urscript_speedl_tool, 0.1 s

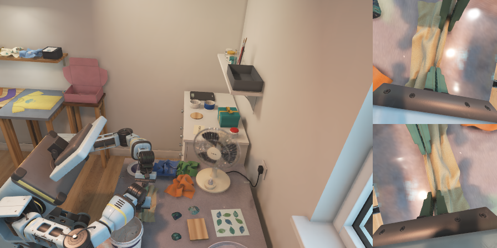R -169 1101 944, 1 94 35, 100 0 -3, 9. L -163 1101 1059, -1 94 -35, -100 0 4, 2. Base. Camera 1129, 3 52 86, 100 -6 0

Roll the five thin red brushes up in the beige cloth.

speedl(in_tool([0.000, -0.001, 0.000, -0.04, 0.00, 0.02]), a=5) # right
rq_move(152) # right
speedl(in_tool([-0.004, 0.002, 0.003, 0.03, 0.01, 0.01]), a=5) # left
rq_move(157) # left
set_base([0.000, 0.000, 0.00])
